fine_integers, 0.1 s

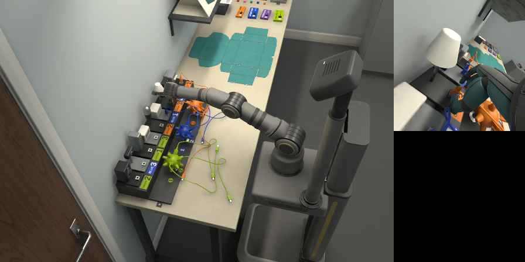R 655 -230 113, 24 -1 -97, -1 -100 1, 18, tips 14 18 91, 14 60 91, 5 37 63. Base. Camera 73 1019 1491, 22 -60 -77, -96 -27 -7
65497,-22997,11309,31082,-143,3777,1798,1424,1779,9053,1388,6009,9130,488,3664,6302,0,0,0

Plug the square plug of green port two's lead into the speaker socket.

65350,-23283,12218,31070,-144,3790,1679,1410,1895,9034,1399,5962,9119,546,3671,6268,-1,-9,-1
